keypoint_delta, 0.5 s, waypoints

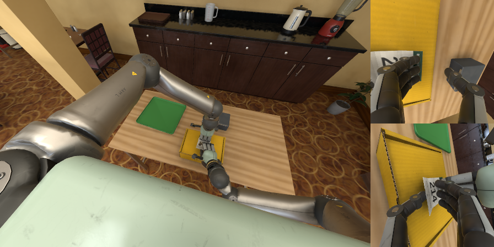R 102 671 279, -15 59 80, 30 -74 60, 17, tips 0 -19 144, 23 14 146, 0 16 146, -23 20 146. L 132 680 387, 8 95 29, 26 -30 92, 49, tips 0 34 145, 23 -32 147, 0 -32 147, -23 -32 147. Base. Head 16 56. Camera 801, 0 83 56, 100 0 0

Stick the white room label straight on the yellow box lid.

R499500500499503498502497504t500497501i500502501m500500500r500497500 L499504500502498505500502497t500499500i500496501m500496501r500496500 B500500500
